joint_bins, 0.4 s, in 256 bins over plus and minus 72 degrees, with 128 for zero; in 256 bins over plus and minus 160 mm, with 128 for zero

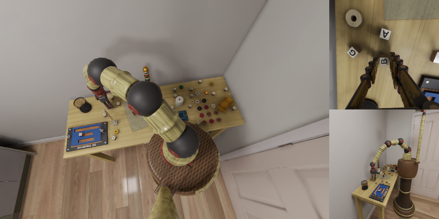R joints 0 49 39 57 0 36 -62, 700 0 43, -1 0 -100, -88 47 1, 29. Torso joints 545. Camera 21 143 1068, 26 -34 -90, -79 -62 1

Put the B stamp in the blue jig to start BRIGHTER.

128 128 128 128 128 128 128 26 128
